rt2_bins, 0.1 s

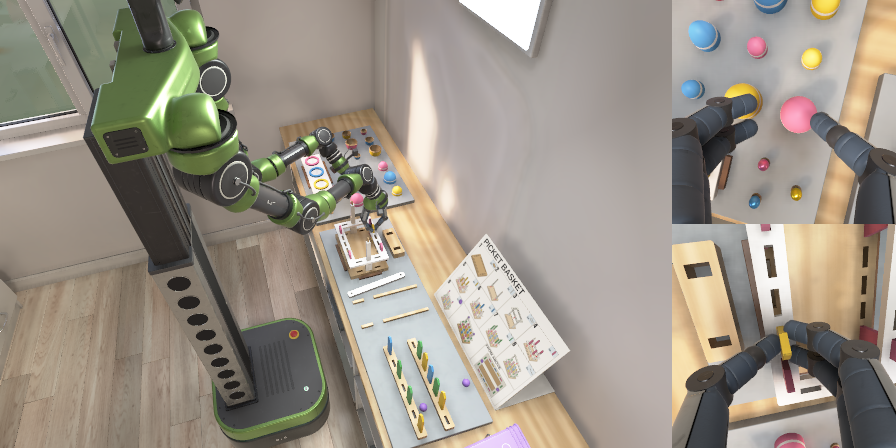R 531 112 873, -14 -13 -98, -99 4 14, 1, tips 0 -10 145, 12 8 147, -12 8 146. L 530 367 904, 45 18 -87, 16 -98 -12, 43, tips 0 31 145, 12 -30 146, -12 -29 146. Base. Camera 178 -983 2070, 13 69 -71, 96 -26 -7

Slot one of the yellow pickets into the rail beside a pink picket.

0 128 128 128 128 128 128 255 128 124 129 128 131 129 128 131 130 128 128 128 128 128 128 167 128 128 128 128 128 128 128 128 128 128 128 128
